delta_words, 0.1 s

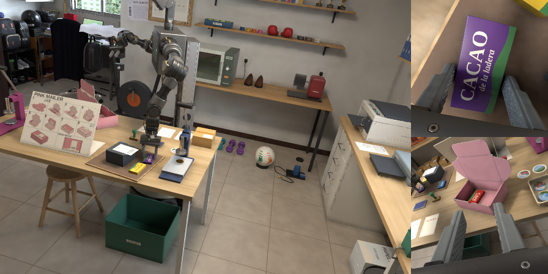R -644 547 2443, -10 35 -93, -96 19 18, 34. L -209 891 1564, -1 98 -19, -100 -1 3, 58. Base. Camera 914, 5 42 90, 99 -13 0

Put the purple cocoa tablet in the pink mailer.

R right 0 L right 0 tipaway 0 close 5 B500500500
